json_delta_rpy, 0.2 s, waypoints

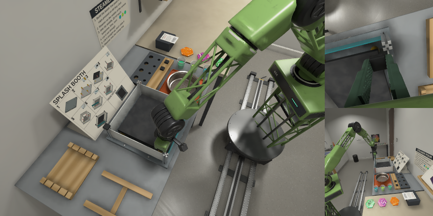R 877 276 171, 0 0 -100, 56 83 0, 26. Base. Camera 947 558 938, -10 -53 -84, -99 15 2

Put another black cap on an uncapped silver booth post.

{"arm": {"position": {"x": 1.5, "y": 23.0, "z": 0.0}, "rotation": {"roll": 0.3, "pitch": -0.1, "yaw": 0.1}, "grip": 0.00}, "base": {"forward": -0.1, "left": 0.0, "turn_left": 0.0}}
